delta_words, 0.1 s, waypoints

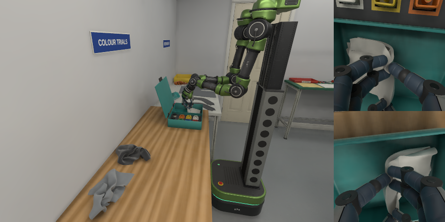R 199 546 1486, 9 99 -8, 97 -11 -20, 0, tips 0 -7 145, 12 6 145, -12 5 147. L 180 548 1394, 12 99 3, -97 11 21, 0, tips 0 7 143, 12 -11 143, -12 -5 147. Base. Camera 1494, 0 38 92, 100 0 0

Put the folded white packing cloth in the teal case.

R left 40 down 40 away 10 tipleft 1t500521488i500487494m500483492 L left 40 down 30 away 10 tipleft 1t500484492i500505498m500518491 B500500500
